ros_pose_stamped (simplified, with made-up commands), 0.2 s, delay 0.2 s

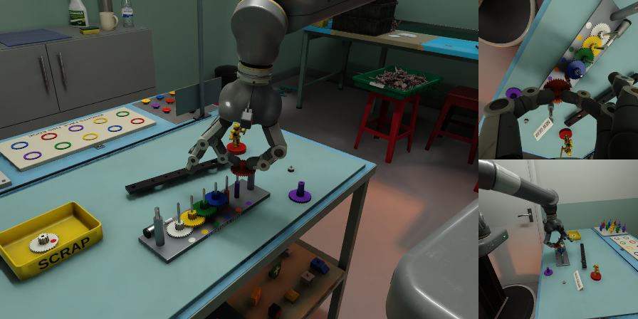R 531 60 121, 6 6 -100, 73 68 8, 9, tips 0 -18 157, 30 95 176, 0 14 160, -30 105 172. Base. Camera 34 471 493, 68 -55 -49, -62 -79 3
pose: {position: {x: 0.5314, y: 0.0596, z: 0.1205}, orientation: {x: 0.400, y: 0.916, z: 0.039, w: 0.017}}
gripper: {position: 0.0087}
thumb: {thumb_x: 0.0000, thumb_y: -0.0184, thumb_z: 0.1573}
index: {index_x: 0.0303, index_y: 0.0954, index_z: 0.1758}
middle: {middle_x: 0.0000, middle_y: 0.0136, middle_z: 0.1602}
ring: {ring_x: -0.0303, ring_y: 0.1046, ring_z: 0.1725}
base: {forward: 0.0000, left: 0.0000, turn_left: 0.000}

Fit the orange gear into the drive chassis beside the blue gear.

pose: {position: {x: 0.5574, y: 0.0764, z: 0.1159}, orientation: {x: 0.628, y: 0.776, z: 0.037, w: 0.028}}
gripper: {position: 0.0000}
thumb: {thumb_x: 0.0000, thumb_y: -0.0144, thumb_z: 0.1552}
index: {index_x: 0.0303, index_y: 0.0957, index_z: 0.1756}
middle: {middle_x: 0.0000, middle_y: 0.0077, middle_z: 0.1572}
ring: {ring_x: -0.0303, ring_y: 0.1081, ring_z: 0.1698}
